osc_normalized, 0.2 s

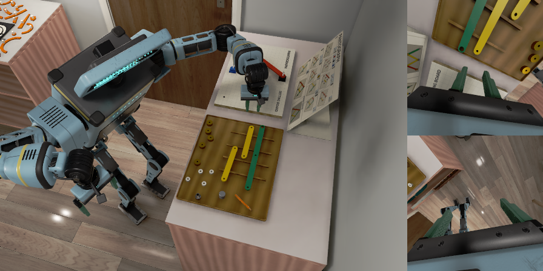R 394 -338 236, 0 0 -100, 0 -100 0, 110. L 525 370 115, 0 0 -100, -81 -58 0, 35. Base. Camera 994 -494 1239, -39 45 -80, 78 62 -4

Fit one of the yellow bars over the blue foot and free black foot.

[0.000, 0.000, 0.000, 0.000, 0.000, 0.000, -1.00, 0.132, -0.261, -0.051, 0.005, 0.005, -0.134, 0.36, 0.000, 0.000, 0.000]
